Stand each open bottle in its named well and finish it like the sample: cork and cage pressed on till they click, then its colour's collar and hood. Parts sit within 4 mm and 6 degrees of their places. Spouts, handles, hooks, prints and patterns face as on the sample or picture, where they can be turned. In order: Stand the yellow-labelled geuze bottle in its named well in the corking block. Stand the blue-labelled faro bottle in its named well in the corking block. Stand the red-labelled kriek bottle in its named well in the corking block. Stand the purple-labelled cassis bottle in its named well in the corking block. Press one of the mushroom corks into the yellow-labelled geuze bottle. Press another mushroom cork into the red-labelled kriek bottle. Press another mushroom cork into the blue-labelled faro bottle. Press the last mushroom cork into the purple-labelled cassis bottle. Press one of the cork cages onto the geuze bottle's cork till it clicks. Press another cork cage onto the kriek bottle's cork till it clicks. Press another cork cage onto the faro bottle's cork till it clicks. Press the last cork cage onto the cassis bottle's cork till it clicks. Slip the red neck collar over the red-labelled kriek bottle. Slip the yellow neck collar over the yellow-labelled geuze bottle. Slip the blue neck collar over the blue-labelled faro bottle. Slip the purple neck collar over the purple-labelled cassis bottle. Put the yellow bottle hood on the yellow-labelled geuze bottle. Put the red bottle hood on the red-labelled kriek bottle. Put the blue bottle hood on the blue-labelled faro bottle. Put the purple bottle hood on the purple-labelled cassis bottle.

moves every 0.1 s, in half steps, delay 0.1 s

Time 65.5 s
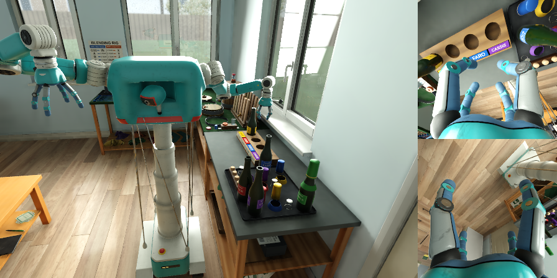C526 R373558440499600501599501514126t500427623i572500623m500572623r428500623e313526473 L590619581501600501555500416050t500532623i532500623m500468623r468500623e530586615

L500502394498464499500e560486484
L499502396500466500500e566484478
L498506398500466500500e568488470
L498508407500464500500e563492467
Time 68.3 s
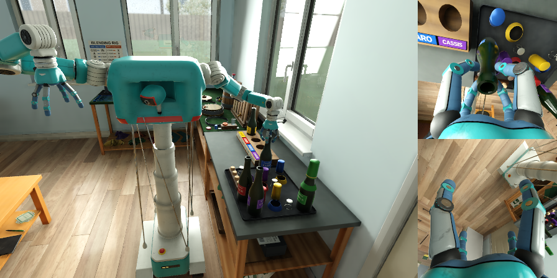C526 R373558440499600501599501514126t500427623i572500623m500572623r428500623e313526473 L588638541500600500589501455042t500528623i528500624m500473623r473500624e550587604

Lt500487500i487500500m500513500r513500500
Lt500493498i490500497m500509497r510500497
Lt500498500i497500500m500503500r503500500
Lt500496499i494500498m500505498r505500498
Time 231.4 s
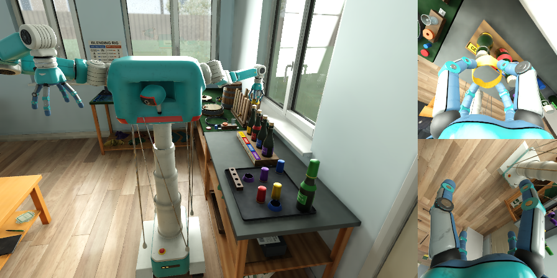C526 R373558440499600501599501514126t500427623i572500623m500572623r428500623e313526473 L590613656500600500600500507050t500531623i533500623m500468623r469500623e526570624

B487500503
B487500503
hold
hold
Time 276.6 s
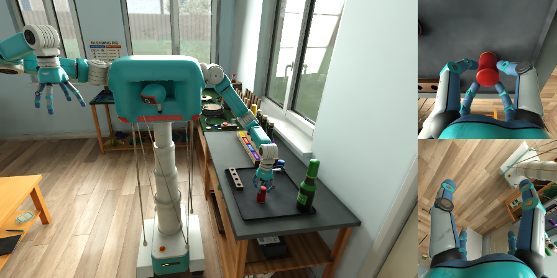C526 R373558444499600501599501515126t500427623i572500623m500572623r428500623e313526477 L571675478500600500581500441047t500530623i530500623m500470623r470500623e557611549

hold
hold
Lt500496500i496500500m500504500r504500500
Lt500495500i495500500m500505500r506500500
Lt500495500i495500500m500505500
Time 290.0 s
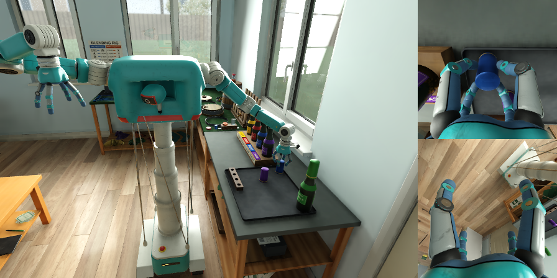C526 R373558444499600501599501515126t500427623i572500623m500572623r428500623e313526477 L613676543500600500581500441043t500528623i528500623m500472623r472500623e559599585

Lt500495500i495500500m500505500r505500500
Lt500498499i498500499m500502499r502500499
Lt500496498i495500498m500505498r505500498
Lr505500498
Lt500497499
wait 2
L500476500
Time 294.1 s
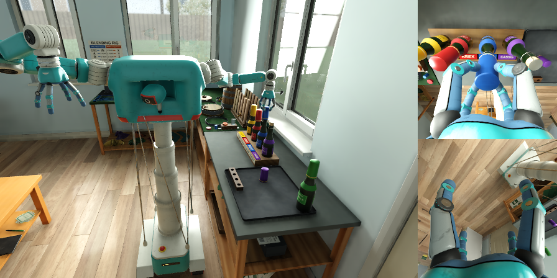C526 R373558444499600501599500515126t500427623i572500623m500572623r428500623e313526477 L597616605500600500581500441037t500525623i525500623m500475623r475500623e528574626

L500554500e493532489
L500536500e495522493
L500518500
hold
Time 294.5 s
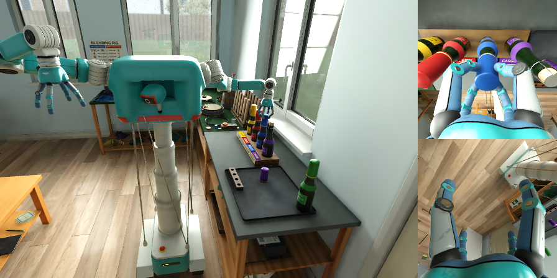C526 R373558444499600501599501515126t500427623i572500623m500572623r428500623e313526477 L597627605500600500581500441037t500525623i525500623m500474623r475500623e527579624

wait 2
Lt500499500i498500500m500502500r502500500
Lt500499500i499500500m500501500r501500500
Lt500501500i501500500m500499500r499500500
L500498500t500503500i503500500m500497500r497500500
Lt500504500i504500500m500496500r496500500
Lt500508500i508500500m500492500r492500500
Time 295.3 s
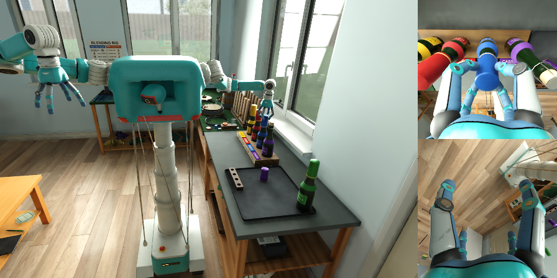C526 R373558444499600501599501515126t500427623i572500623m500572623r428500623e313526477 L597627605500600500581500441043t500528623i528500623m500472623r472500623e527579624

Lt500507500r493500500
hold
Li503500500r497500500
Lt500501500
hold
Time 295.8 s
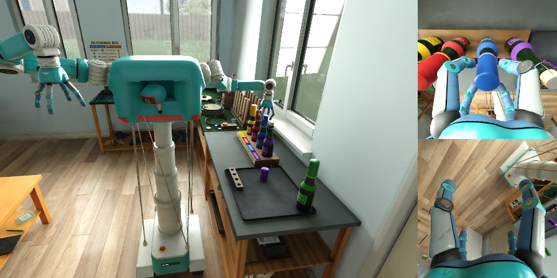C526 R373558444499600501599501515126t500427623i572500623m500572623r428500623e313526477 L597627605500600500581500441057t500535623i535500623m500465623r465500623e527579624

L499496502
L499484502
L500464500
L499452497
L496450495
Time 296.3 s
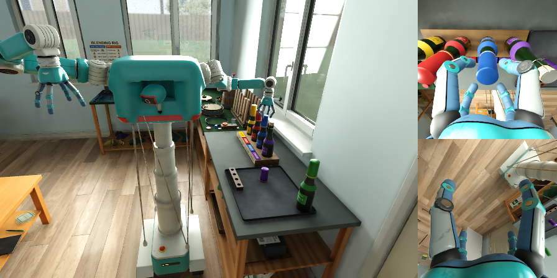C526 R373558444499600501599501515126t500427623i572500623m500572623r428500623e313526477 L597621605500600500581500441057t500535623i535500623m500465623r465500623e528576625

L483458481
L463474460
L451494437e479520497
L448510422e483532490
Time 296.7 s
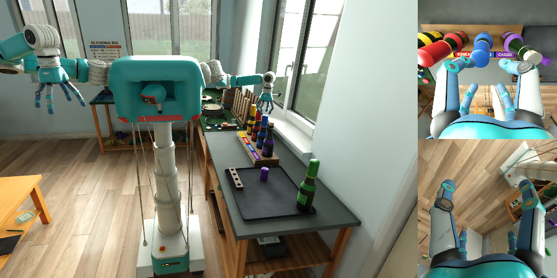C526 R373558444499600500599501515126t500427623i572500623m500572623r428500623e313526477 L590615597500600500580500441057t500535623i535500623m500465623r465500623e525576626

L454526411e496538484
L464536410e506542478
L474544409500500500500
L481548408
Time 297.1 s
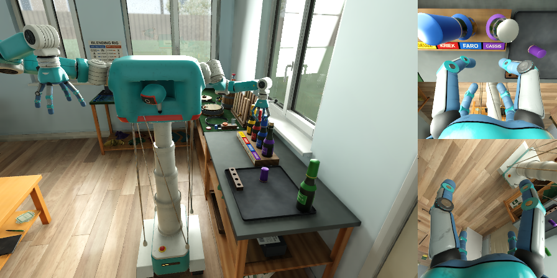C526 R373558444499600500599501515126t500427623i572500623m500572623r428500623e313526477 L582623577500600500581500441057t500535623i535500623m500465623r465500623e526585622

L488548408
L495550407e545536461
L502550407e555524460
L509550408e561514457
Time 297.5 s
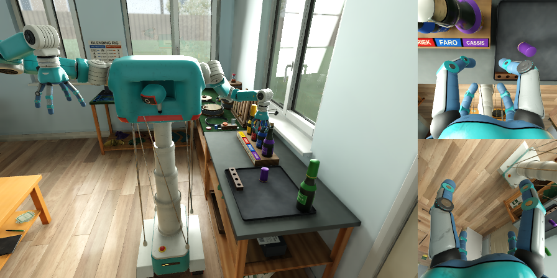C526 R373558444499600501599500515126t500427623i572500623m500572623r428500623e313526477 L580635557500600500581500441057t500535623i535500623m500465623r465500623e536593613

L512550410e562514452
L512552410
L511556412
L510558414
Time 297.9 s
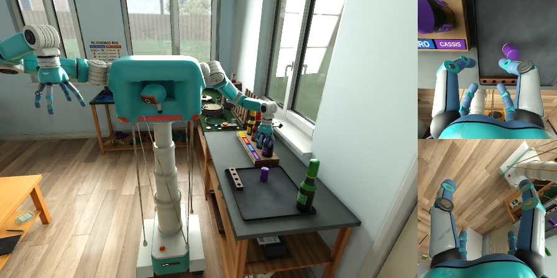C526 R373558444499600501599500515126t500427623i572500623m500572623r428500623e313526477 L583647537500600500581500441057t500535623i535500623m500465623r465500623e547598600

L508560422
L504564433
L502560455
L500552479
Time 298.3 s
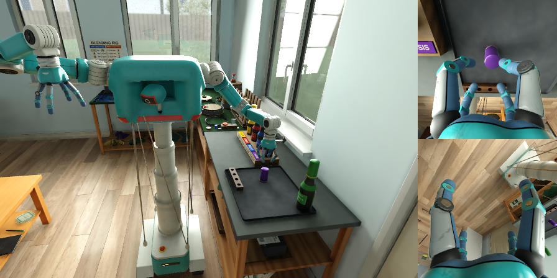C526 R373558444499600501599500515126t500427623i572500623m500572623r428500623e313526477 L584661522500600500581500441057t500535623i535500623m500465623r465500623e551605587

L499534497
L499512502
hold
hold
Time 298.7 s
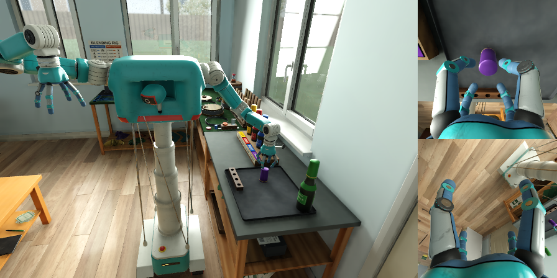C526 R373558444499600501599501515126t500427623i572500623m500572623r428500623e313526477 L584665521500600500581500441057t500535623i535500623m500465623r465500623e550607586

hold
hold
hold
L499498502
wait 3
L500510500t500499500i499500500m500501500r502500500
L501524498t500496499i494500499m500505499r506500499
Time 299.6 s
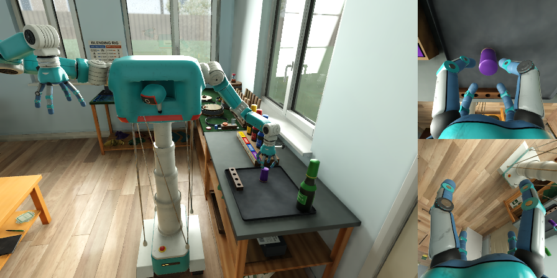C526 R373558444499600501599501515126t500427623i572500623m500572623r428500623e313526477 L584666522500600500581500441057t500535623i535500623m500465623r465500623e550607586

L501532498t500497500i497500500m500503500r504500500e488514489
L500536500i497500499m500503499r504500499
L499532502t500497499i496500499m500504499r505500499
L499524502t500499500i498500500m500502500r502500500
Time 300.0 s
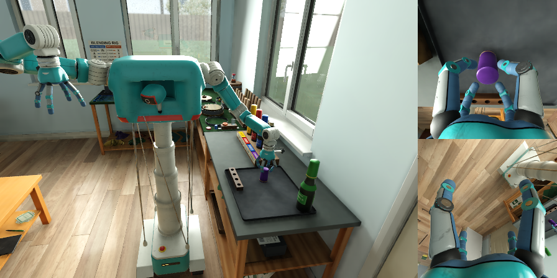C526 R373558444499600501599500515126t500427623i572500623m500572623r428500623e313526477 L584674521500600500581500441050t500532623i531500622m500469622r470500622e548609584

Lt500497499i496500500m500504500r504500499
L500502500t500499500i500500501m500500501r501500500
Lt500500501i501500501m500499501r498500501
Lt500497501i497500501m500503501r503500501
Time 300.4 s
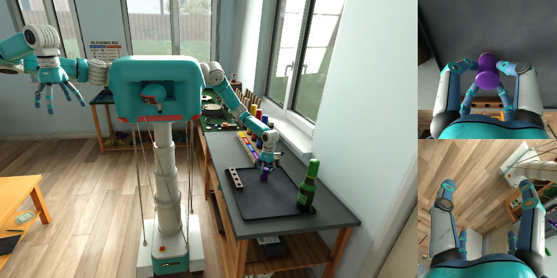C526 R373558444499600501599501515126t500427623i572500623m500572623r428500623e313526477 L584676521500600500581500441047t500530623i530500623m500470623r471500623e547610583

Li496500500
Lt500495500i495500500m500505500r505500500
Lt500495500i498500500m500505500r502500500
Lt500497498i495500498m500504498r505500498
Lt500497498i494500498m500505498r506500498
hold
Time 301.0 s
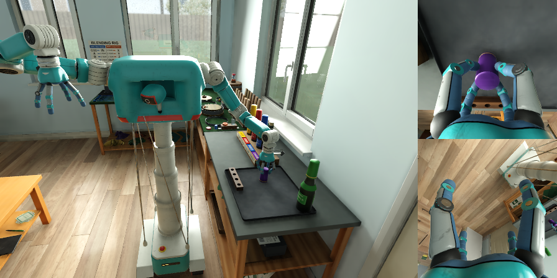C526 R373558444499600501599501515126t500427623i572500623m500572623r428500623e313526477 L584676521500600500581500441039t500527623i526500623m500474623r474500623e547610583

hold
L502476501
L502454501
L505430507
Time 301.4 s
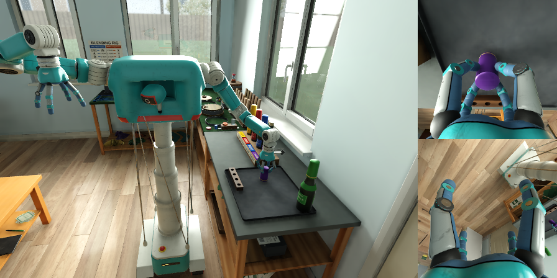C526 R373558444499600501599501515126t500427623i572500623m500572623r428500623e313526477 L584671521500600500581500441039t500527623i526500623m500474623r475500623e548608584

L509414517
L516410532e514470531
L522414547e510466538
L521416556e506462545
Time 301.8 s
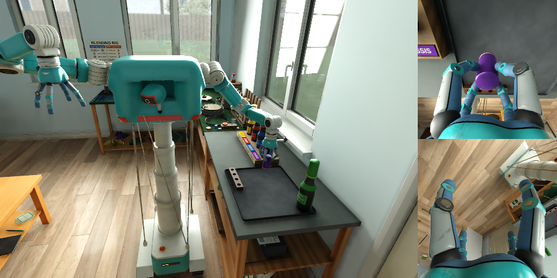C526 R373558444499600501599501515126t500427623i572500623m500572623r428500623e313526477 L587653528500600500581500441039t500526623i526500623m500474623r475500623e552602592

L518416561e510444554
L513418565e512432560
L510418563
L509418561
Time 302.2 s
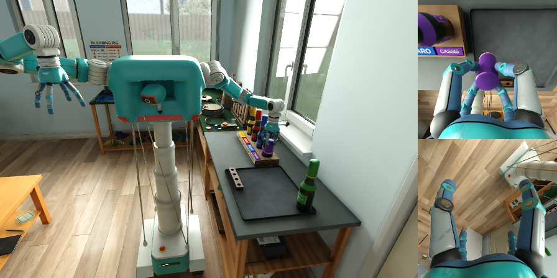C526 R373558444499600501599501515126t500427623i572500623m500572623r428500623e313526477 L590635542500600500581500441039t500526623i526500623m500474623r475500623e553589604

L509416561
L509414561
L508414558
L510416559
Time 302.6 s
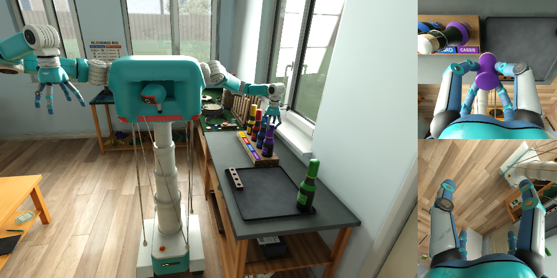C526 R373558444499600501599501515126t500427623i572500623m500572623r428500623e313526477 L592616555500600500581500441039t500526623i526500623m500474623r475500623e551579613

L513420563
L520432569
L529446574e486472520
L531466571
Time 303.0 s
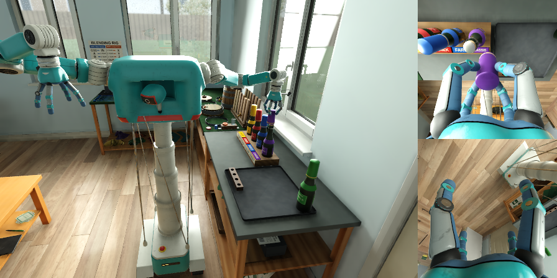C526 R373558444499600501599501515126t500427623i572500623m500572623r428500623e313526477 L597602570500600500580500441039t500526623i526500623m500474623r475500623e548570619

L526488559
L517508535
L508518514
L502514504
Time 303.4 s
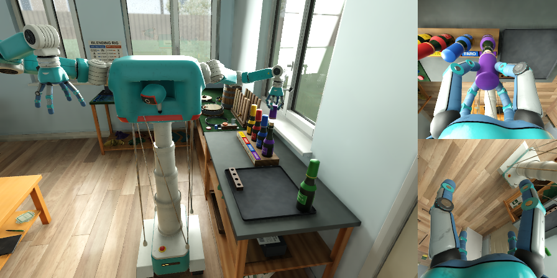C526 R373558444499600501599500515126t500427623i572500623m500572623r428500623e313526477 L601602578500600500580500441039t500526623i526500623m500474623r475500623e545569620

hold
hold
hold
L498516499
L499536497
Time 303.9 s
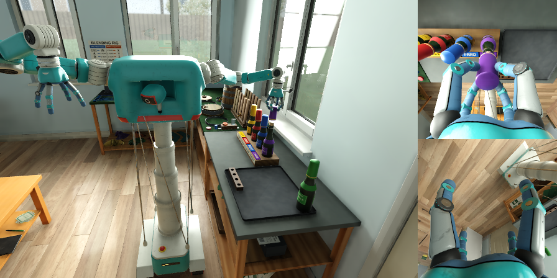C526 R373558444499600501599501515126t500427623i572500623m500572623r428500623e313526477 L601603578500600500580500441039t500526623i526500623m500474623r475500623e545570620

L498554499
L500564500
L499568502
L500566500e486534492
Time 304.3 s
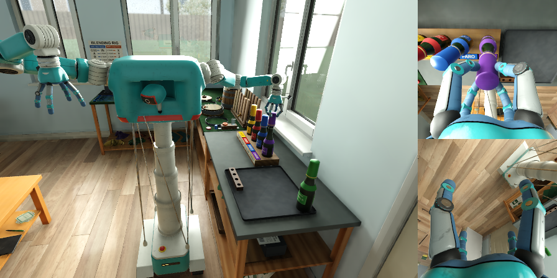C526 R373558444499600501599500515126t500427623i572500623m500572623r428500623e313526477 L601616578500600500580500441039t500526623i526500623m500474623r475500623e542576620

L500552500e489530491
L500538500
L499518502
L499504502
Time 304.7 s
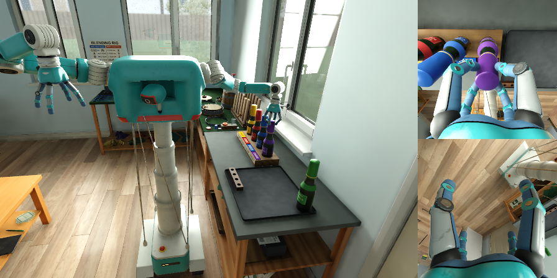C526 R373558444499600501599501515126t500427623i572500623m500572623r428500623e313526477 L601627578500600500581500441039t500526623i526500623m500475623r475500623e540580618

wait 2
L500498500t500499500i497500499m500502499r502500499
L500496500t500499500i499500500m500501500r501500500
Lt500501500i501500500m500498500r499500500
L500490500m500499500
L500472500t500502500i502500500m500498500r498500500
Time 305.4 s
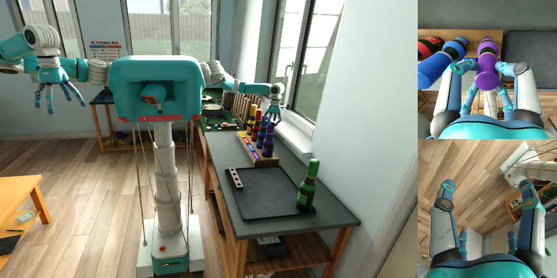C526 R373558444499600501599501515126t500427623i572500623m500572623r428500623e313526477 L601626578500600500581500441042t500528623i528500623m500473623r473500623e540580618

L500454500t500503500i503500500m500497500r497500500
L501444494t500512500i512500500m500488500r487500500
L504440481t500513500i514500500m500485500r485500500
L510450450t500511500
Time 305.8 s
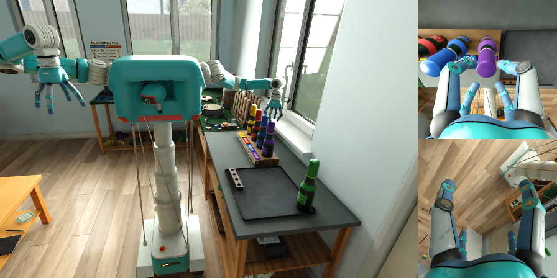C526 R373558444499600501599501515126t500427623i572500623m500572623r428500623e313526477 L601615576500600500581500441061t500538623i536500623m500464623r464500623e544575619

L515462421
L526468406
L535468407e577468450
L531470417i501500500e570462450
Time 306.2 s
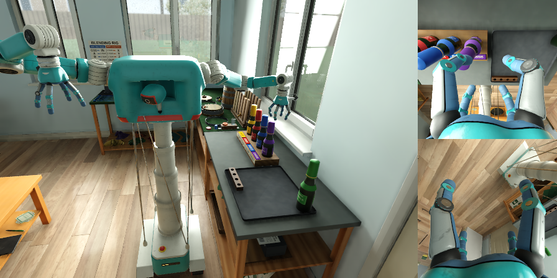C526 R373558444499600501599501515126t500427623i572500623m500572623r428500623e313526477 L606608557500600500580500441072t500543623i542500623m500458623r458500623e559571610

L525476429e555476453
L514494451e531496465
L508506474
L503506490
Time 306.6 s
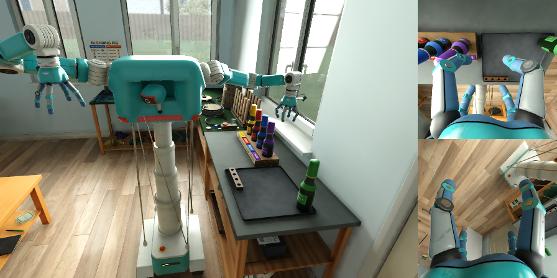C526 R373558444499600501599500515126t500427623i572500623m500572623r428500623e313526477 L610606546500600500581500441073t500543623i543500623m500457623r457500623e567568602

hold
hold
hold
hold
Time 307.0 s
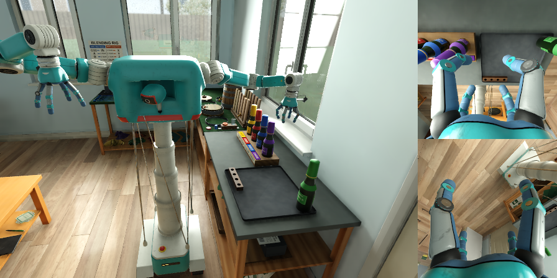C526 R373558444499600501599501515126t500427623i572500623m500572623r428500623e313526477 L610606545500600500581500441073t500543623i543500623m500457623r457500623e567569602

hold
hold
hold
hold
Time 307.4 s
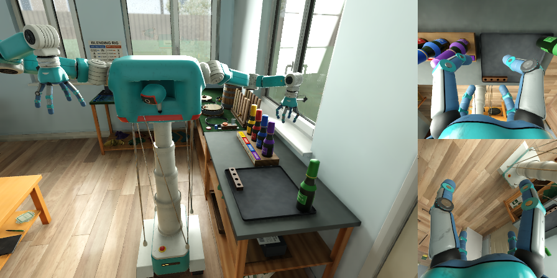C526 R373558444499600501599501515126t500427623i572500623m500572623r428500623e313526477 L610606545500600500581500441073t500543623i543500623m500457623r457500623e567569602

done
